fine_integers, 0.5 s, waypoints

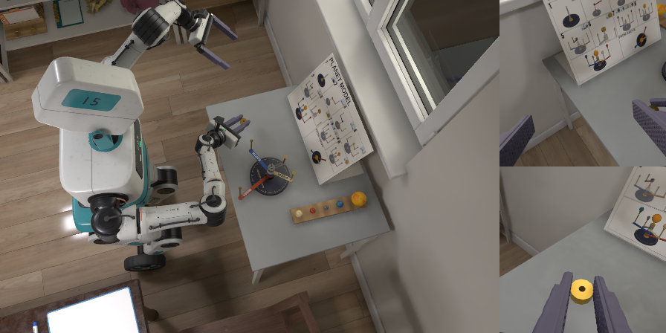R 510 200 75, 63 57 -53, 67 -74 0, 27. L 482 402 266, 69 -27 -68, -33 -94 4, 128. Base. Camera 387 -583 1646, 7 35 -93, 99 -14 3
51021,20028,7482,-23118,-8878,-12865,2715,48189,40158,26614,26949,-4402,11737,12800,0,0,0

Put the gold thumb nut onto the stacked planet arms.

54009,11180,18368,-25381,-5093,-14095,1768,48175,40146,26583,26956,-4402,11737,12800,25,1,0
